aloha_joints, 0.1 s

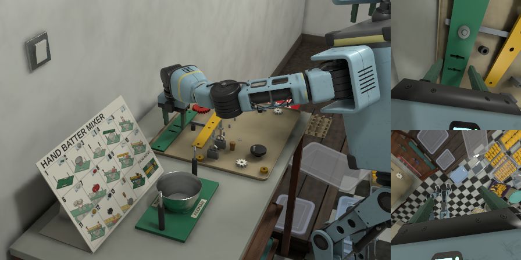R joints 11 126 26 117 126 -83 37, 383 -347 346, 0 0 -100, 0 -100 0, 110. L joints 90 46 -71 57 -102 82 -57, 598 446 42, 2 -4 -100, -91 -41 0, 61. Torso joints 441. Base. Camera -730 1453 1067, 65 -54 -53, -64 -77 1
[1.575, 0.809, -1.240, 0.998, -1.782, 1.433, -0.994, 0.55, 0.186, 2.205, 0.451, 2.043, 2.204, -1.445, 0.645, 1.00, 0.441, 0.000, 0.000, 0.000]

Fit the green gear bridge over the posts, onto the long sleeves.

[1.554, 0.795, -1.242, 0.971, -1.785, 1.405, -1.006, 0.55, 0.187, 2.205, 0.451, 2.043, 2.204, -1.445, 0.645, 1.00, 0.441, 0.000, 0.000, 0.000]
